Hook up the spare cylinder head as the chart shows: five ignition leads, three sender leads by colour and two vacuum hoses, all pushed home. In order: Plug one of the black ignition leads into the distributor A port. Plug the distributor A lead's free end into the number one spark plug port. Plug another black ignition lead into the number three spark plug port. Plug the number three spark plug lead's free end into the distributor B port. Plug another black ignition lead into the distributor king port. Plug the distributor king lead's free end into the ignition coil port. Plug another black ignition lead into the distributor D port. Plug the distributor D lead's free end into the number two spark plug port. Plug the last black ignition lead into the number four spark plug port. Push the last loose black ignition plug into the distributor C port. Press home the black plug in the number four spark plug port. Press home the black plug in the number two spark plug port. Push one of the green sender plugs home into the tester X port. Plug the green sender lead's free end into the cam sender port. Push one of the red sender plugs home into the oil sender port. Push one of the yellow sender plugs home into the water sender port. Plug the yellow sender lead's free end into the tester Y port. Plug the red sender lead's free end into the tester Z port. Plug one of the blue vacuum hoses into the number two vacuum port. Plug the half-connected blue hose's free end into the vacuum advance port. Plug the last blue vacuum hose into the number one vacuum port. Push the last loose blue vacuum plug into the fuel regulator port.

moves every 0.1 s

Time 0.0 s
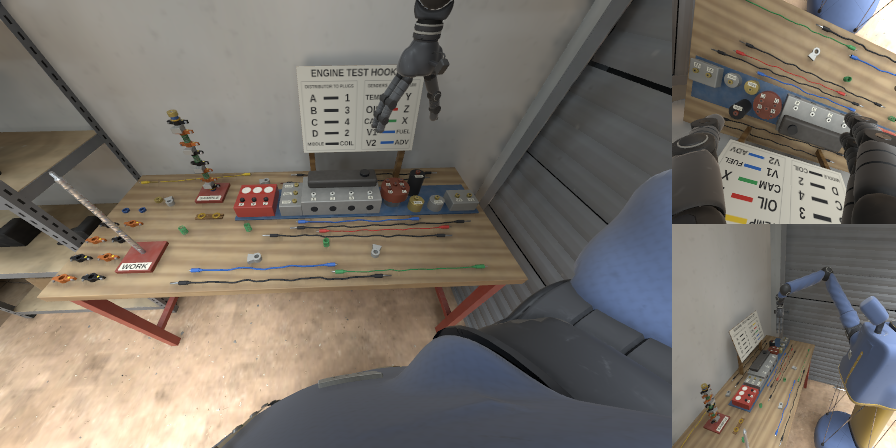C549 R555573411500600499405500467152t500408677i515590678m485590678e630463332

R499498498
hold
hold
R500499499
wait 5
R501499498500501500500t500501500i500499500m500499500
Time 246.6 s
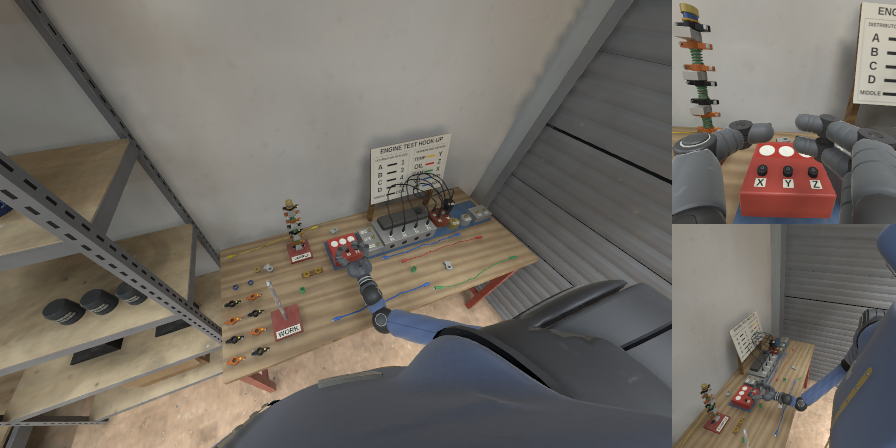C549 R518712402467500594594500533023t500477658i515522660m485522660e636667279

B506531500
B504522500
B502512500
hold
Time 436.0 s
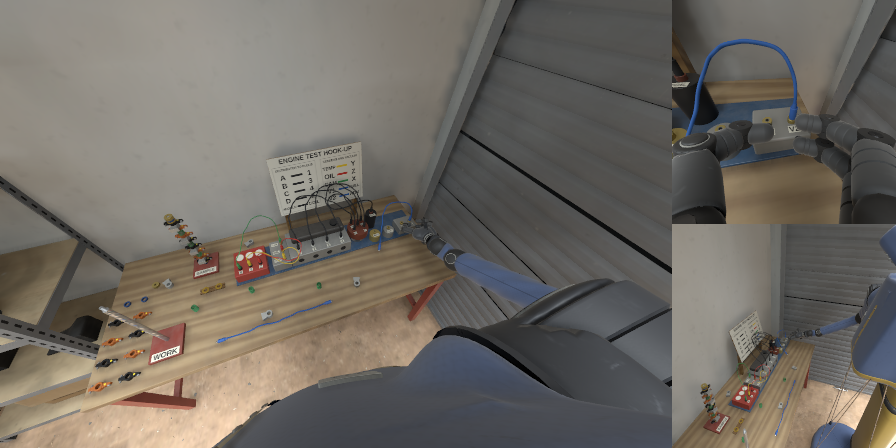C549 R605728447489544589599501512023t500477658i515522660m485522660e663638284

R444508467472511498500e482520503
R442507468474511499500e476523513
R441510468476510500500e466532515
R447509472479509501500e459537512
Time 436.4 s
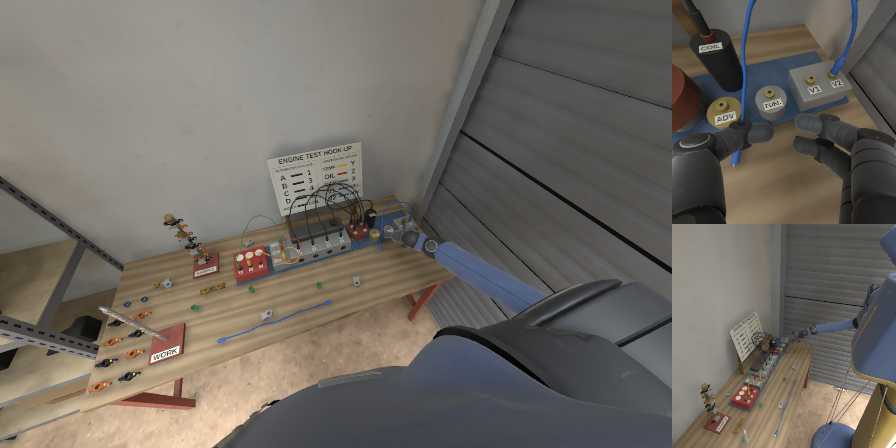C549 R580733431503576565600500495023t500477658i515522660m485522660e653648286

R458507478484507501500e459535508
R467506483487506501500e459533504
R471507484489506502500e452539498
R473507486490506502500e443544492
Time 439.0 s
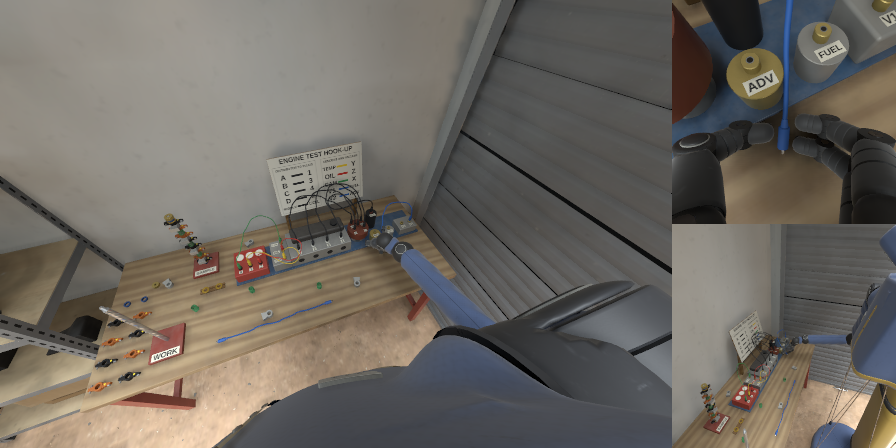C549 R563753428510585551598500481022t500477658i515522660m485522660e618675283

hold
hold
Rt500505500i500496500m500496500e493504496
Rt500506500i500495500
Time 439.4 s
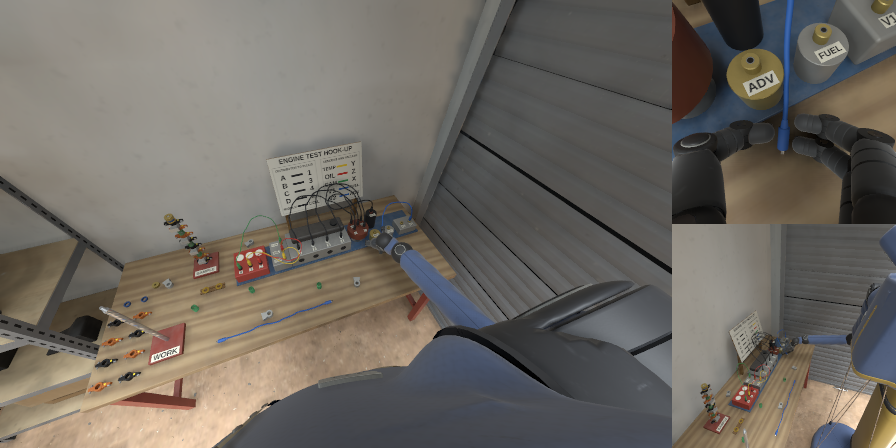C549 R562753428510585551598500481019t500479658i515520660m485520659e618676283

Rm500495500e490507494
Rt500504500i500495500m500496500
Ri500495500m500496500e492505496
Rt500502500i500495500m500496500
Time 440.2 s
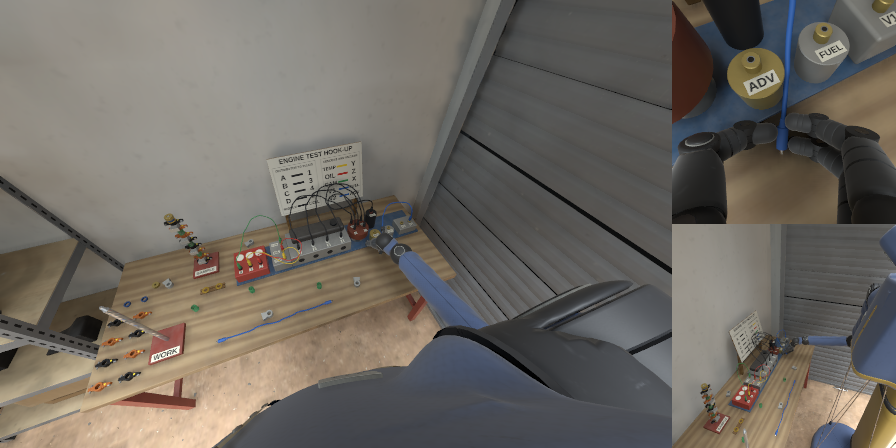C549 R563753428510585551598500481010t500481659i515510660m485517659e615678280

R500491499t500505498i500499498
R500483499m500497499
R500468499502499500500i500498499m500497499e502500496
R500459499504496501500t500503499e508498492
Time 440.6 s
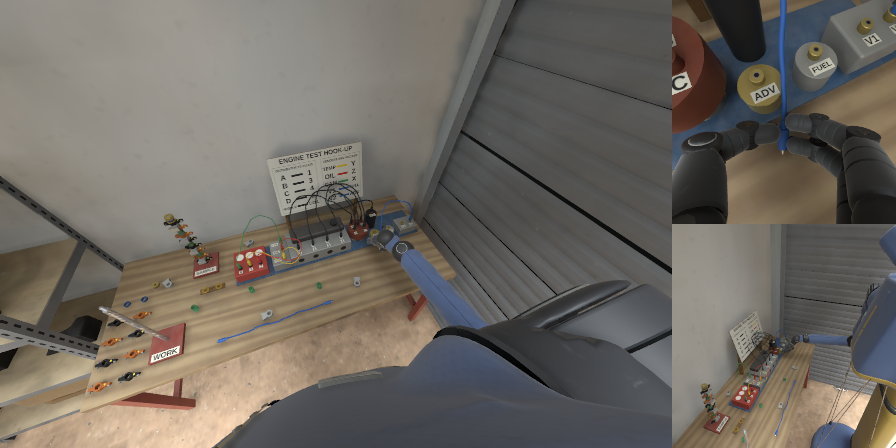C549 R563746428510585552598500481006t500484658i515511659m485514659e615678279

R502463499510489502500i500497499m500497499
R503475498515482502500t500504498i500496498m500497499
R504484498519478503500t500505498m500496499
R503487498521477504500i500495498e546474479
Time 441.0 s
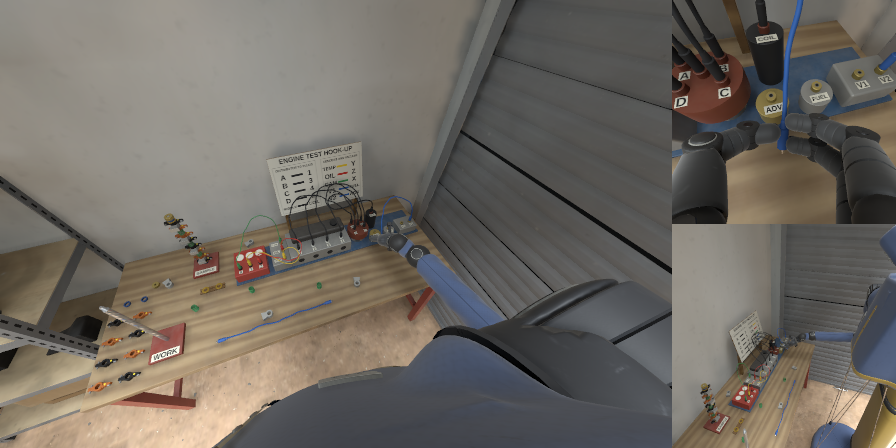C549 R563734429491571570600505508005t500484658i515510660m485514659e630671272

R503489498521477504500t500506497e541475482
R503488499521476503500t500507496i500494497m500495498e534476486
R503487501522476504500t500508496i500493497e528479492
R503485503523477505500i500493496m500494497e522482498
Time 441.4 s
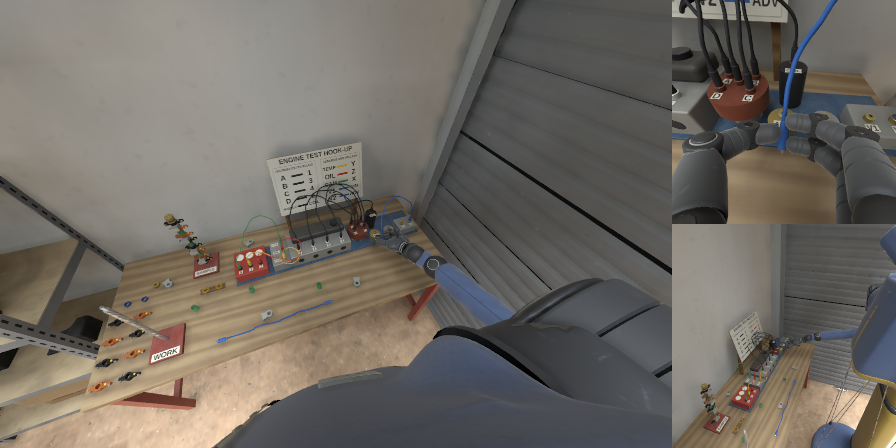C549 R564729430463547580591502541004t500485658i515510660m485514660e644662266

R502485508525483509500e504498499
R499485513527489514500t500509495i500491496m500493497e483514500
R495490517526493515500e468524507
R491495520523495512500t500510494i500491495m500492496e462525518
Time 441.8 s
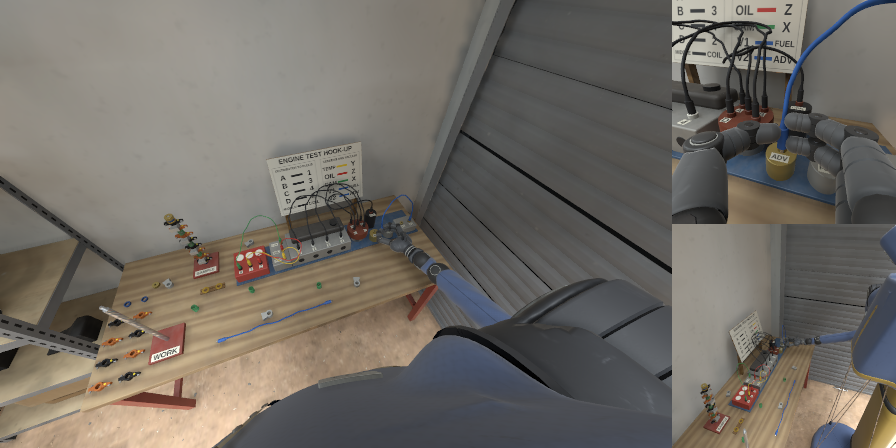C549 R562723436445510583584500555004t500485659i515510661m485513660e640665267

R487506523516497506500e464521526
R484514523508499501500t500511493i500490494m500491496e470515529
R487513519503501499500t500512493
R491507511501501499500i500489493m500491495
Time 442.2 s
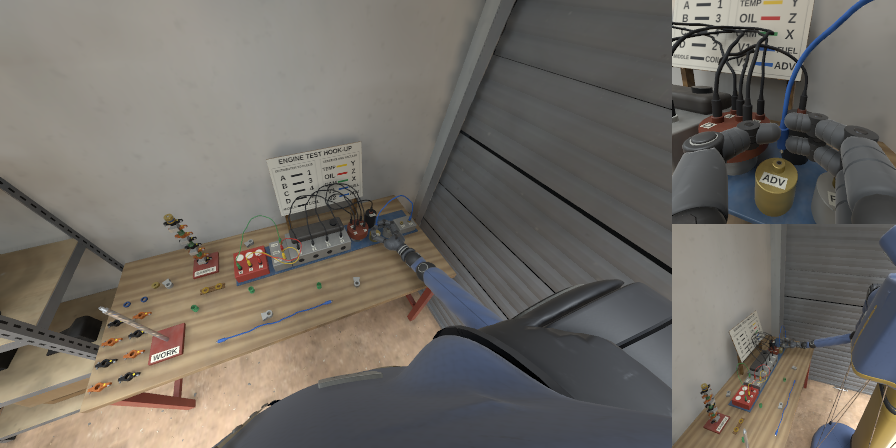C549 R557728445444500583583496556004t500485659i515510661m485513660e628671277

R496502504
R499498501500500499500
R500499499
hold
hold
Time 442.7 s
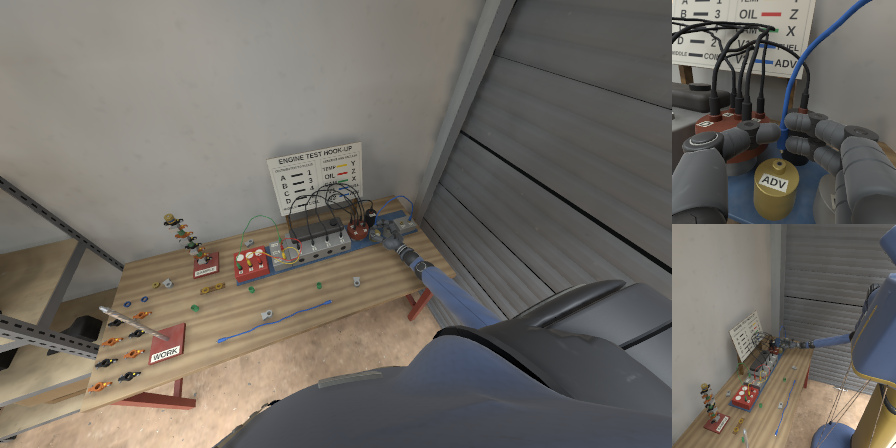C549 R556728446444500583583495556004t500485659i515510661m485513660e627672278

hold
R501504498498500503500
R502510497496500505500
R501509497
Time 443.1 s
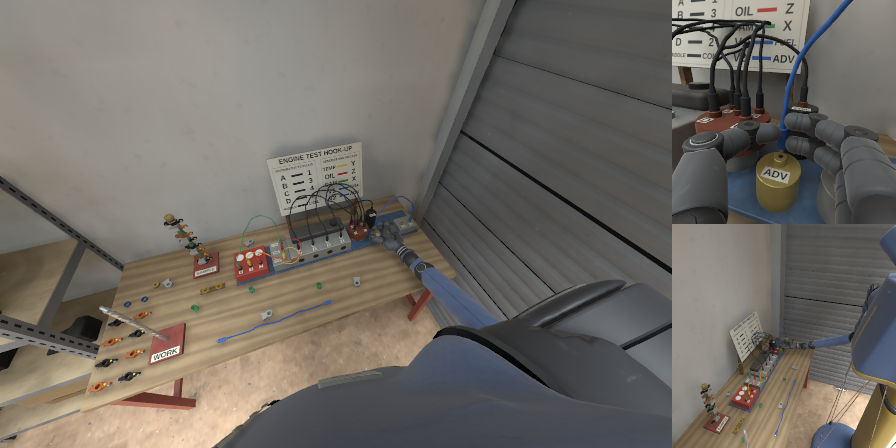C549 R557731445444500583583501556004t500485659i515510661m485513660e625672278

R499503498
R498502500500500500500
R498503501
R498503500
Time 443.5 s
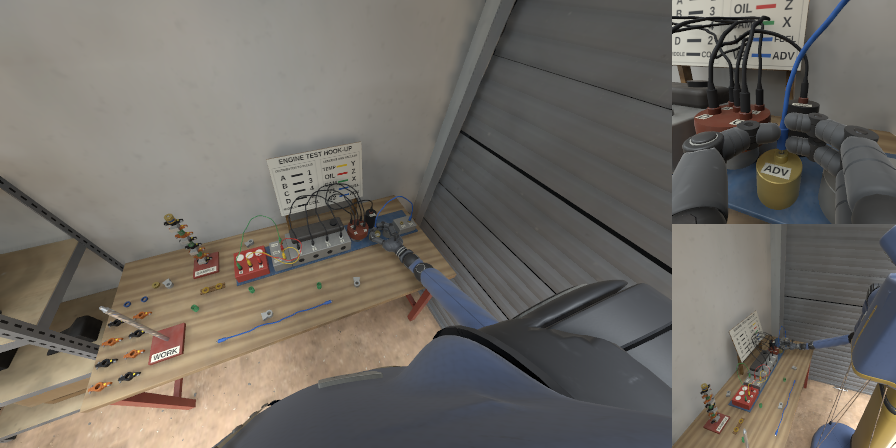C549 R557733446444500583583501556004t500485659i515510661m485513660e624673279

R499503499t500514491m500490495
R499503499t500515490i500487492m500489495
Rt500517489i500486491m500488494
hold
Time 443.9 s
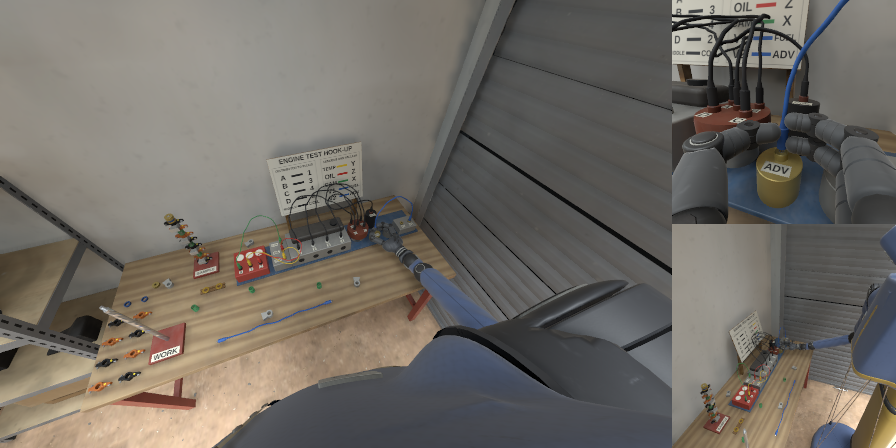C549 R557734446444500583583501556004t500485659i515510661m485513660e624673280

R499501499
hold
R499503499
R499505499
R499507499
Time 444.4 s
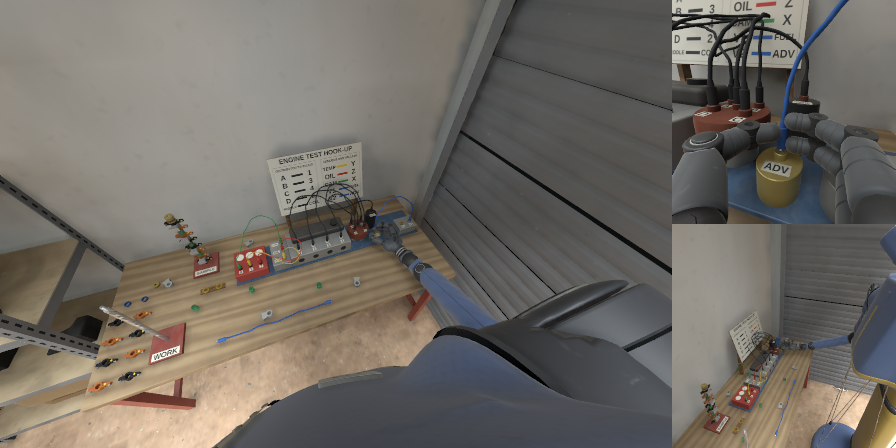C549 R556734446444500583583501556004t500485659i515510661m485513660e623673280

R499508498
R500508497
R500509497
hold
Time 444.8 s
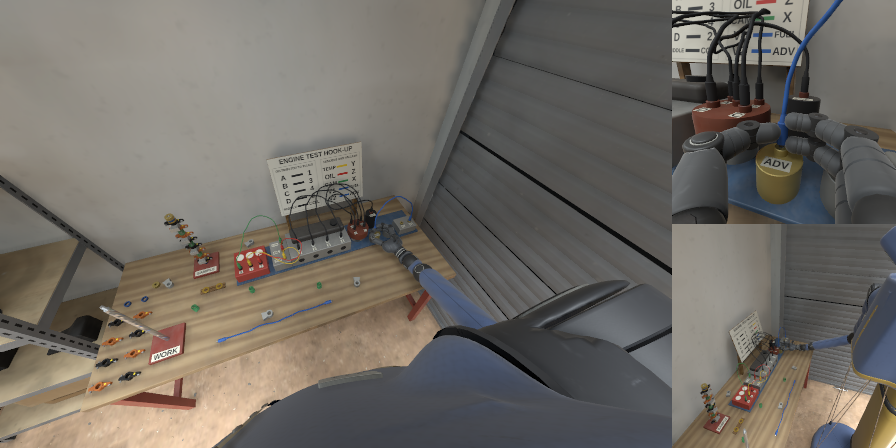C549 R557736447444500583583501556004t500484660i515510661m485513659e622674281

hold
R499503498
R499501498
R499500498
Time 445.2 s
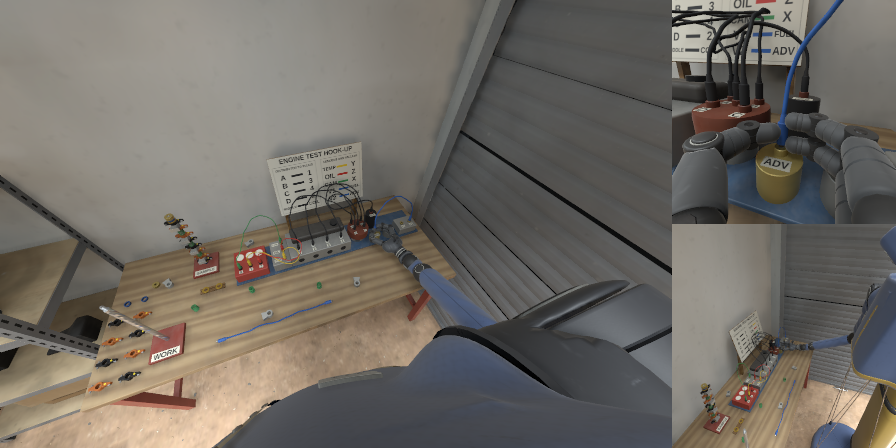C549 R557736446444500583583501556004t500484660i515510661m485513660e622674281

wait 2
Rt500509495i500493496m500494497
Rt500499500i500499500m500499500
R499499498t500498500i500501500m500501500
Rt500497500i500503500m500503500
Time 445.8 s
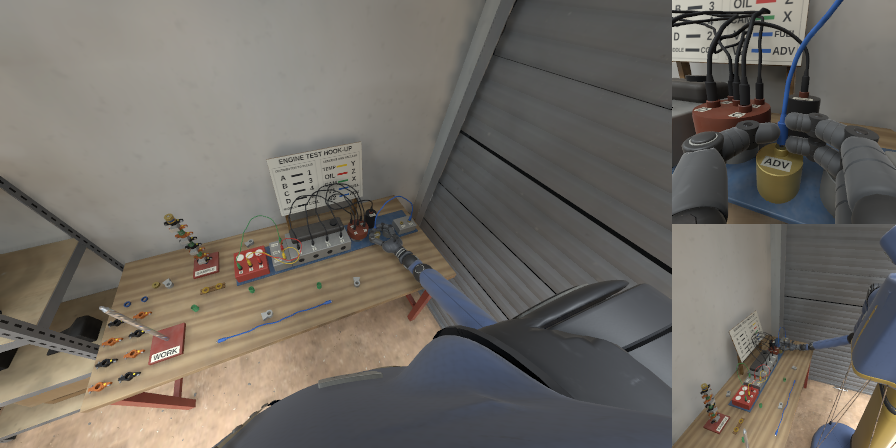C549 R556735446444500583583501556006t500483660i515511661m485513660e623674280

Rt500496500i500505500m500505500
Rt500495500i500509500m500507500
Rt500497499i500509499m500504500
Rt500499499i500508499m500501500
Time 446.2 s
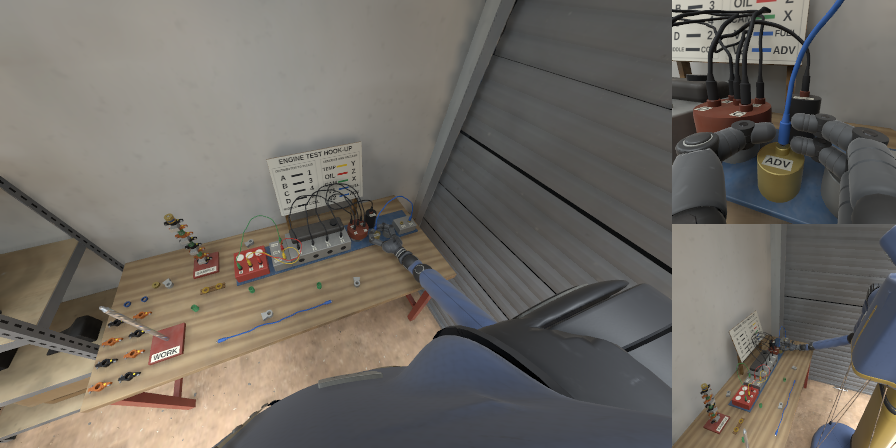C549 R556736446444501583583501556018t500479659i515519660m485519660e622674280

Rt500501499i500503499
Ri500499500
hold
Ri500498500
R499497500499499499500
